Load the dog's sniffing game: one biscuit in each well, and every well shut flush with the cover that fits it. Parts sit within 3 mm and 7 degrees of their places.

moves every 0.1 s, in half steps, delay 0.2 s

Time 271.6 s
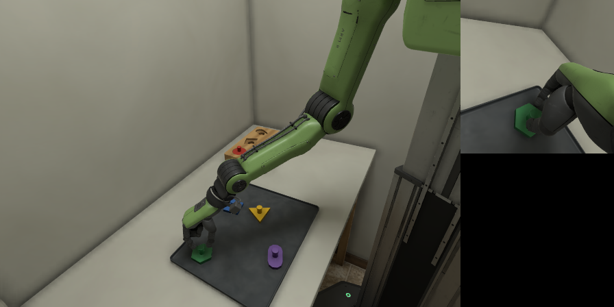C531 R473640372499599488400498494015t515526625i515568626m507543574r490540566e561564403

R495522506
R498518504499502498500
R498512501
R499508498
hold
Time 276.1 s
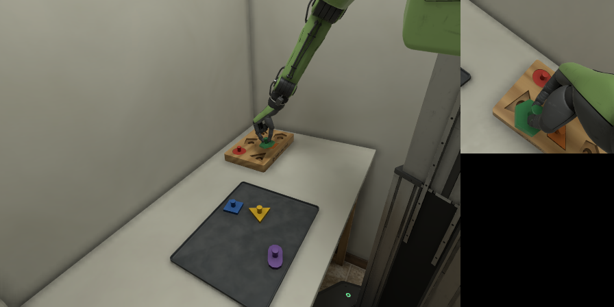C531 R533625491511597479416520550004t515532624i516558626m507545563r490542556e581510476

R547510587510550503500
R544512579511550505500
R542516573510550507500
R538520566511548509500
R532522558513546508500
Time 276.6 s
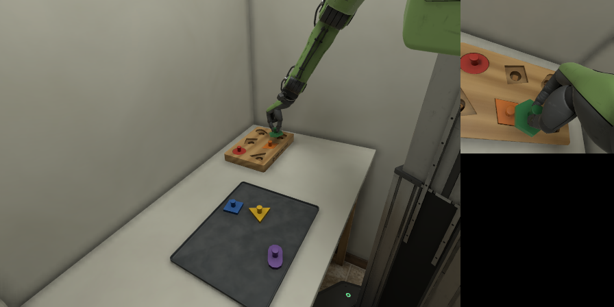C531 R546628515498599484448513585004t515532624i516558626m507545563r490542556e586516473

R523524543513540508500
R514524527512532506500
R508522514508524504500
R503518505505516504500
R502512499503508500500
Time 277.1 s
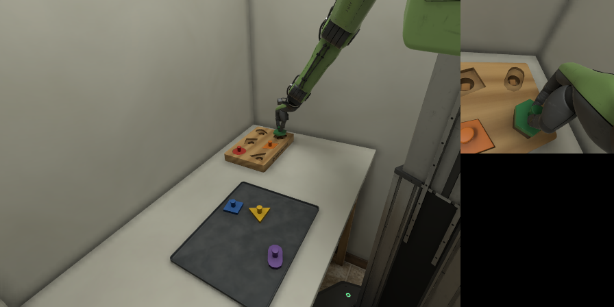C531 R552635526487599496480501598004t515532624i516558626m507545563r490542556e586528466

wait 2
R500498500500500500500
Rt502511497m500500499r500501500
hold
R500504500502500499500
R500508500
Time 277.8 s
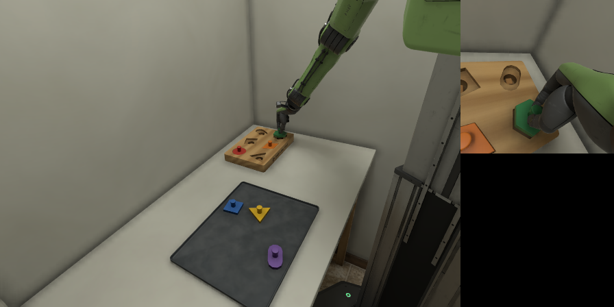C531 R552636526487599498483500599004t515532624i516558626m507545563r490543556e585530465

R500510497502498499500
R499510498
R500510500502500499500
R499512498
R500512497502500499500
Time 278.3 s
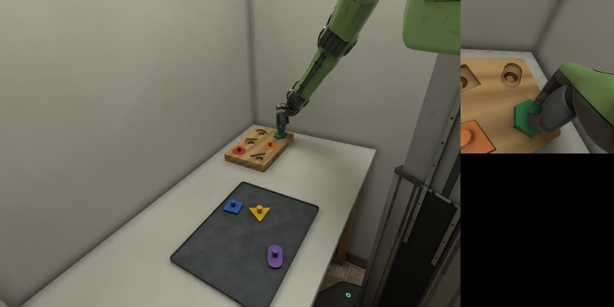C531 R552638526488599499483499598004t516532624i516558626m507545563r490543556e584533463

R500510497
hold
R500502500
hold
hold
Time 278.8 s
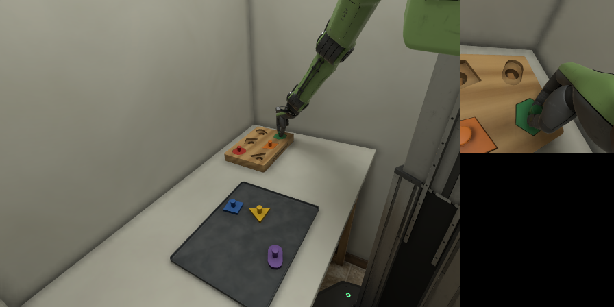C531 R552640525489599500483499599004t516532624i516558626m507545563r490543556e581536460

Rt501508498i501491497
R500500500t500503499i500497499
Rt500499500i500501500
Rt500498500i500502500
Rt500497500i500503500
Rt500496500i499504500
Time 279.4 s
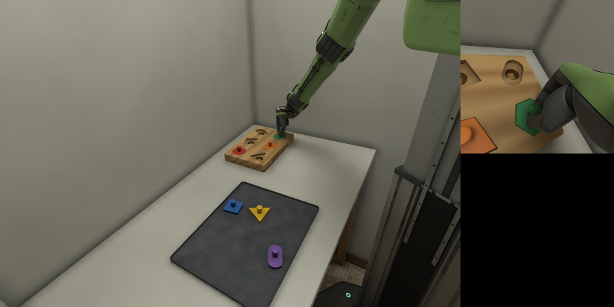C531 R552640526489599499483499598006t516531624i516559626m507545563r490543556e581536460

Rt500494500i499508500m500499505r500498504
Rt500498500m500499504r500499505
Rm499499508r500499505
Ri500501499r500499505
R500492500499494498500m500501504r500499504
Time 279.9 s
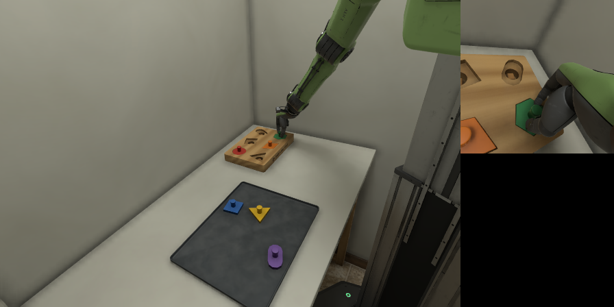C531 R552641526489599499483499599015t515525624i515568626m507544567r490542560e581536460

R498482501497486500500m500500502r500499503
R497468500494478499500m500500502r500499502
R495456496494472495500m500500502
R484450477495468489500m500500502
R475452454498466484500
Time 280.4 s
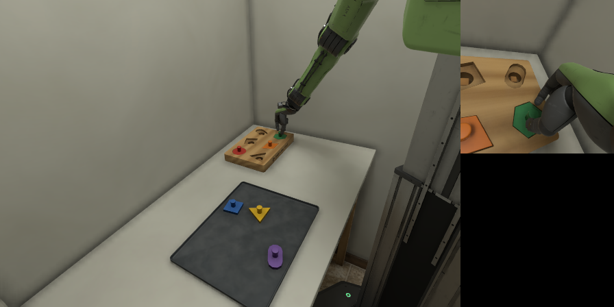C531 R552636526491599495471502596015t515526624i515568625m506543573r490540566e584531464

R464460432504472482500
R458468417510478483500
R456476408516488488500
R455480407517500496500
R455486402515510504500
